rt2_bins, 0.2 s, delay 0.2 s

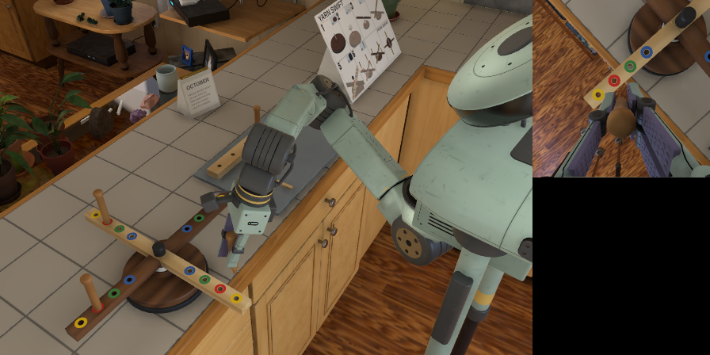R 463 329 159, 19 25 -95, 81 -58 1, 15. Base. Camera -12 738 869, 52 -56 -64, -75 -66 -3

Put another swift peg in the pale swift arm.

0 128 130 126 128 128 128 255 128 128 128
